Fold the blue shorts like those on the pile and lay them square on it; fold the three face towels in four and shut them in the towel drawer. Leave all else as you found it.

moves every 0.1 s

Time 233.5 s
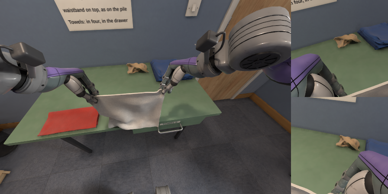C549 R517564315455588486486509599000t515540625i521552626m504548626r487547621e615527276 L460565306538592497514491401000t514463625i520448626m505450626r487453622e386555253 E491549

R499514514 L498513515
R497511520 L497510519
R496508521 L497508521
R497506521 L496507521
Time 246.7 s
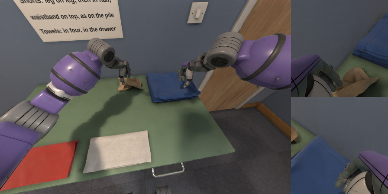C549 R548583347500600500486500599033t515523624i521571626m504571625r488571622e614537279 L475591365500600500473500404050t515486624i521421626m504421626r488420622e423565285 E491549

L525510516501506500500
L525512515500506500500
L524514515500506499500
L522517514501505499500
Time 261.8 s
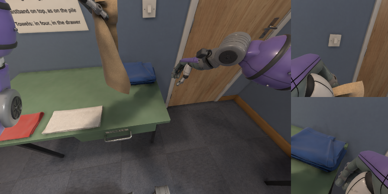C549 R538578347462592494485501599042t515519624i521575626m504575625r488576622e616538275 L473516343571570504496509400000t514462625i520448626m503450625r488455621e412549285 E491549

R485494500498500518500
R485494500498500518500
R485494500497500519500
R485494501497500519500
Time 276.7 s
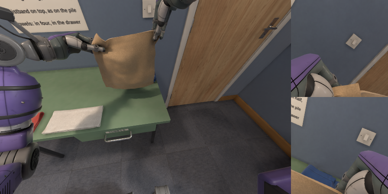C549 R510532352472595513485483597000t514538626i519551626m504550626r488547622e594492285 L462540344594531514515500401000t514461625i520448626m503449626r488455621e411582264 E491549

R500501500e506527514
Re503526514
R500500500e502526513
Re501525512
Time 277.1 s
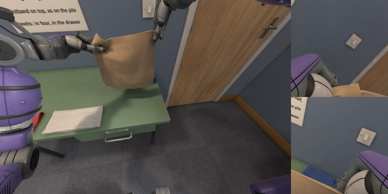C549 R510532352472595513485483597000t514538626i519551626m504550626r488547622e595504291 L462540344594531514515500401000t514461625i520448626m503449626r488455621e411582264 E491549

Re499525512
Re497525512
Re497526511
Re495526511
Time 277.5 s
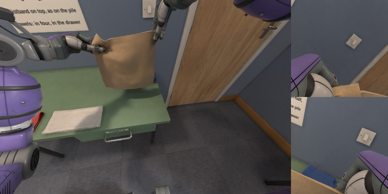C549 R510532352472595513485483597000t514538626i519551626m504550626r488547622e595515296 L462540344594531514515499401000t514461625i520448626m503449626r488455621e411582264 E491549

Re493526511
Re492525511
Re493518507 Le500501500
hold
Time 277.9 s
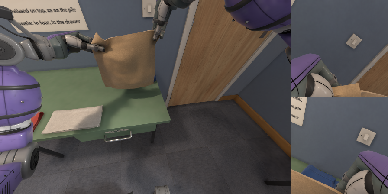C549 R510532352472595513485483597000t514538626i519551626m504550626r488547622e592525300 L462540344594531514515500401000t514461625i520448626m503449626r488455621e411582264 E491549

hold
hold
hold
R499496500500501498500 L501505501501500498500
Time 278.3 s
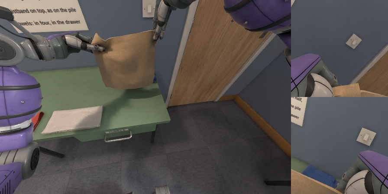C549 R510532352472595513485483597000t514538626i519551626m504550626r488547622e591525300 L462540344594530514515500401000t514461625i520448626m503449626r488455621e411582264 E491549

R497492500501501495500 L503509501501500496500
R494488499501501492500 L506514501501500494500
R493486499501502489500 L509517502501500493500
R492486499501502488500 L511519503501500492500
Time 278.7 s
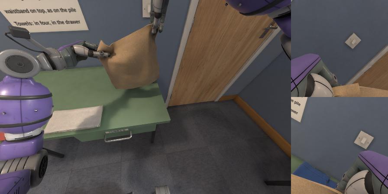C549 R508527352486598515485483598000t514538626i519551626m504550626r488547622e585519303 L465546345597521514514500401000t514461625i520448626m503449626r488455621e415588261 E491549

R492486499501502489500 L512518503501500492500
R492486499501502489500 L513517502501500494500
R492487499501502488500 L514516502501499494500
R491488499501502488500 L517516503501499494500
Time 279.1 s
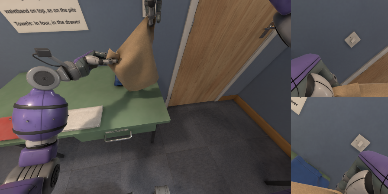C549 R505521351503599516486485598000t514538626i519551626m504550626r488547622e575511305 L471553346598511515515500401000t514461625i520448626m503449626r488455621e422595256 E491549

R490489498501502488500 L519515503501500495500
R490489498501502488500e478477498 L520515503501500496500
R491491499501502489500e482476495 L519513503500500496500
R493493499501501492500e486481495 L517510502500500497500
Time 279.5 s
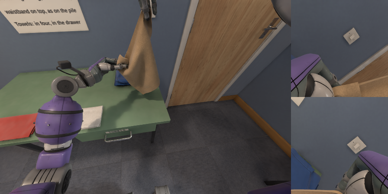C549 R502517351520597516486486598000t514538626i519551626m504550626r488547622e565502305 L480559348599504515515500401000t514461625i520448626m503449626r488455621e430599254 E491549

R495495499501500494500e489491498 L512508502
Re494496499 L507504501500500499500
hold
hold
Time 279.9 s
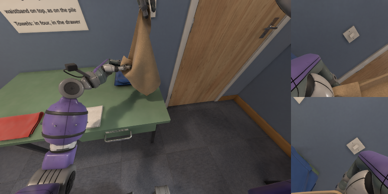C549 R501516351524596517485486598000t514538626i519551626m504550626r488547622e562499304 L483560348599503515515500401000t514461625i520448626m503449626r488455621e432601254 E491549

hold
hold
Lt503480493i500512495m501504497r500499500
Lt502494497i501500499m501494499r499489502
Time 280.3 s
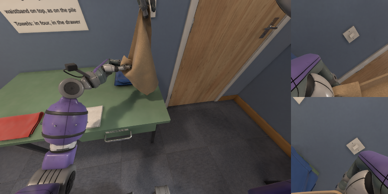C549 R501516351524596517485486598000t514538626i519551626m504550626r488547622e563499304 L483560348599503515515500401000t514461625i521447626m504449626r488455621e432601254 E491549

L499501500t501513499i500484500m500478501r498477503
Lt500523500i499479500m500475501r499472502
L499500500t500526500i499480499m500481499r500480500
Lt500515500i500487499m500491499r502492498
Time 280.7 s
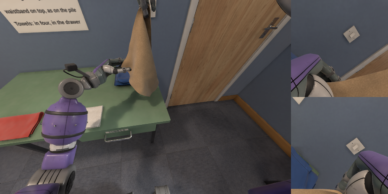C549 R501516351524596517485486598000t514538626i519551626m504550626r488547622e563499304 L482560348599503515515500401041t515482625i521426626m504424626r487427623e432601254 E491549

Lm500497499r501494498
hold
hold
hold
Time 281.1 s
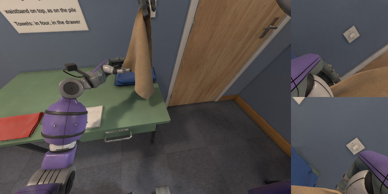C549 R501516351524596517485486598000t514538626i519551626m504550626r488547622e563499304 L482560348599503515515500401047t515484624i521423625m504422625r487422621e432601254 E491549

hold
hold
hold
hold
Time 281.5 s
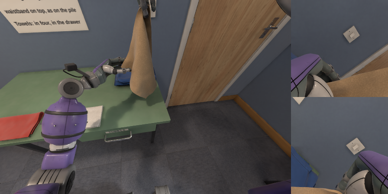C549 R501516351524596517485486598000t514538626i519551626m504550626r488547622e563499304 L482560348599503515515500401047t515484624i521423625m504422625r487422621e432601254 E491549

hold
L499499500
hold
hold
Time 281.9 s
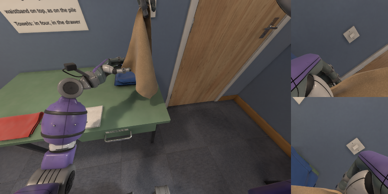C549 R501516351524596517485486598000t514538626i519551626m504550626r488547622e563499304 L482560348599503515515500401047t515484624i521423625m504422625r487422621e432600254 E491549

hold
hold
hold
hold
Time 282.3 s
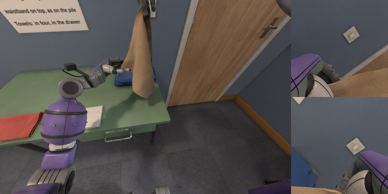C549 R501516351524596517485486598000t514538626i519551626m504550626r488547622e563499304 L482560348599503515515500401047t515484624i521423625m504422625r487422621e432600254 E491549

hold
L497501499
L493502499
L489503498500500501500
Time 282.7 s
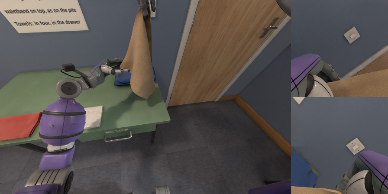C549 R501516351524596517485486598000t514538626i519551626m504550626r488547622e563499304 L480561348599503515515500401047t515484624i521423625m504422625r487422621e431600253 E491549

L486504498
L486505498500500501500
L486506498
L486506498500500501500
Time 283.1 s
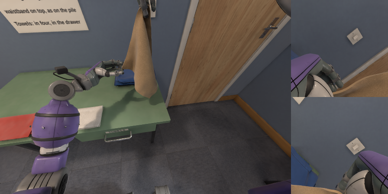C549 R501516351524596517485486598000t514538626i519551626m504550626r488547622e563499304 L474563347599505515515500401047t515484624i521423625m504422625r487422621e428600251 E491549

L487506498
L487507498500500501500
L487508498500500502500
L488508498
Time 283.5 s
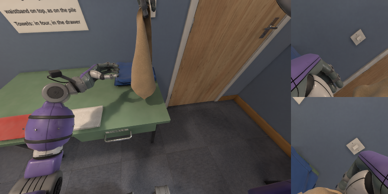C549 R501516351524596517485486598000t514538626i519551626m504550626r488547622e563499304 L468566346599507515515500401047t515484624i521423625m504422625r487422621e425600249 E491549

L488509498499500501500
L491507498499500501500
L494504499500500501500
L497503500
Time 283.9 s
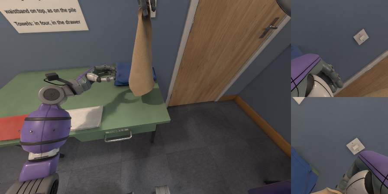C549 R501516351524596517485486598000t514538626i519551626m504550626r488547622e563499304 L465569345599508515515500401047t515484624i521423625m504422625r487422621e423600247 E491549

hold
L500500500
hold
hold
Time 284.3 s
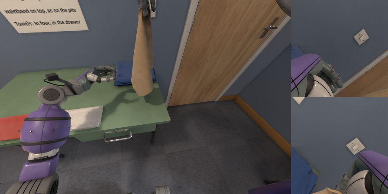C549 R501516351524596517485486598000t514538626i519551626m504550626r488547622e563499304 L464569345599508515515500401047t515484624i521423625m504422625r487422621e423600247 E491549

hold
hold
hold
hold
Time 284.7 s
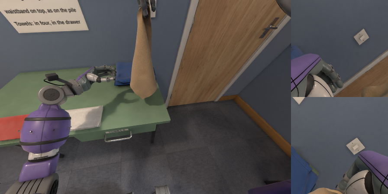C549 R501516351524596517485486598000t514538626i519551626m504550626r488547622e563499304 L464569345599508515515500401047t515484624i521423625m504422625r487422621e423600247 E491549

hold
hold
hold
hold
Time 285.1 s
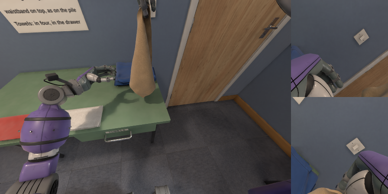C549 R501516351524596517485486598000t514538626i519551626m504550626r488547622e563499304 L464569345599508515515500401047t515484624i521423625m504422625r487422621e423600247 E491549

hold
hold
hold
hold
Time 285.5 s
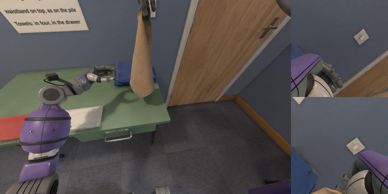C549 R501516351524596517485486598000t514538626i519551626m504550626r488547622e563499304 L464569345599508515515500401047t515484624i521423625m504422625r487422621e423600247 E491549

hold
hold
hold
hold
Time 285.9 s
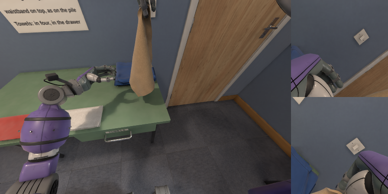C549 R501516351524596517485486598000t514538626i519551626m504550626r488547622e563499304 L464569345599508515515500401047t515484624i521423625m504422625r487422621e423600247 E491549

hold
hold
hold
hold
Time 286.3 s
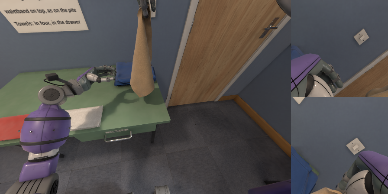C549 R501516351524596517485486598000t514538626i519551626m504550626r488547622e563499304 L465569345599508515515500401047t515484624i521423625m504422625r487422621e423600247 E491549

hold
hold
R499500500500497500500 L499500500500501500500t500496500i500501500m500501500r500502500
R499500500500494500500 Lt500492499i500503499m500502499
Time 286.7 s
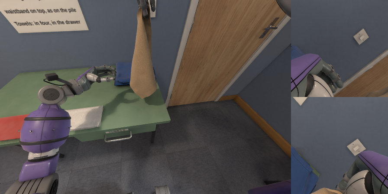C549 R501516351523596518482486597000t514538626i519551626m504550626r488547622e563499304 L464569345599508514514500401045t515483624i521423625m504423625r487423621e423600247 E491549

R499500499500490500500 L499499501500502500500t500497500i500501500m500501500
R499500499500486500500 L499498501500502500500t500501500i500501500m500501500
R499499499501485500500 L499498501500502500500
R499499499501485500500 L499499501500502500500t500502500m500501500
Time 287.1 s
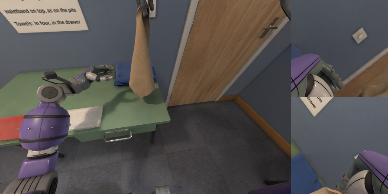C549 R500516350519595523463485592000t515538626i519551626m504550626r488547622e568502304 L464568346599508511511500401042t515481624i521424625m504424625r487424621e422599249 E491549

R499500499500485500500 L498499501500503500500
R499500500500485500500 L498499501500503500500
R499499500500485500500 L499499502500502500500
R499500499500485500500 L499499501500502500500
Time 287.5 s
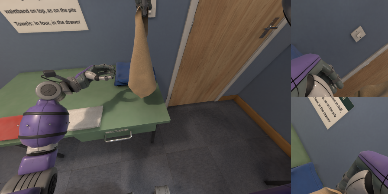C549 R499516350514595527443485581000t515538626i519551626m504550626r488547622e572505304 L463568346599508508508500400042t515482624i521424625m504425625r487424621e421598250 E491549

R499500499500485500500 L499499501500503500500
R499499499501485500500e511505498 L498499501500503500500
R499500500501485500500 L498499501500502500500
R499500500500485500500 L499498501500502500500
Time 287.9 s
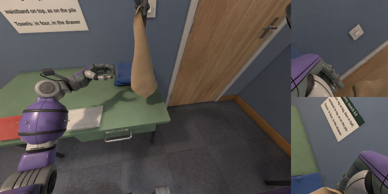C549 R498516350508595531426485566000t515538626i519551626m504549626r488547622e577508304 L463568346600508504504500400042t515482624i521424625m504425625r487424621e421597252 E491549

R499500500500485500500 L499499501500502500500
R499500500500485500500 L499499501500502500500
R499499499500485500500 L498499501500503500500
R499500499500485500500 L499499501500503500500
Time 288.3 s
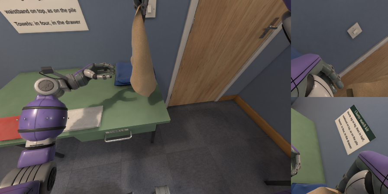C549 R498515350501595532413485548000t515538626i519551626m504549626r488547622e578511304 L462567347600508500500500400042t515482624i521424625m504425625r487424621e420595254 E491549

R499500500500485500500 L499499502500502500500
R500500500500485500500 L499498502500502501500
R499500500500485500500 L499498501500503500500
R499499500500485500500 L498499501500503500500
